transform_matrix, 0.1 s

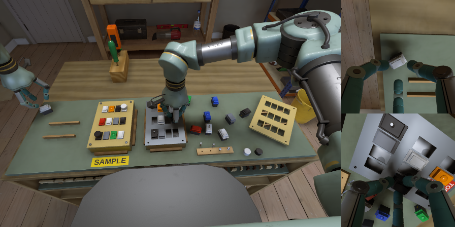R 468 -43 85, -6 0 -100, 100 2 -6, 20, tips 0 -16 145, 16 9 146, -16 9 146. L 581 499 95, 0 0 -100, 52 -85 0, 38, tips 0 27 147, 23 -13 147, -24 -13 147. Base. Head -4 52. Camera 101 -3 581, 61 -4 -79, -7 -100 0
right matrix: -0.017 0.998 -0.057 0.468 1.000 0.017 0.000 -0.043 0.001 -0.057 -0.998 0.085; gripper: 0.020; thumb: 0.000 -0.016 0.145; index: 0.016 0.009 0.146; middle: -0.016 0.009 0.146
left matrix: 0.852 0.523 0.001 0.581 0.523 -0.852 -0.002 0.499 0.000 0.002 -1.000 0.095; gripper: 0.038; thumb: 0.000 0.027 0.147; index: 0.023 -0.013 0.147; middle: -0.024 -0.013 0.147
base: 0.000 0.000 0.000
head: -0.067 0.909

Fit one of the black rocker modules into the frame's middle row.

right matrix: -0.017 0.998 -0.059 0.468 1.000 0.017 -0.001 -0.043 0.000 -0.059 -0.998 0.085; gripper: 0.005; thumb: 0.000 -0.015 0.145; index: 0.015 0.009 0.146; middle: -0.015 0.009 0.146
left matrix: 0.862 0.508 0.000 0.580 0.508 -0.861 -0.003 0.497 -0.002 0.003 -1.000 0.077; index: 0.024 -0.013 0.147; middle: -0.024 -0.014 0.147
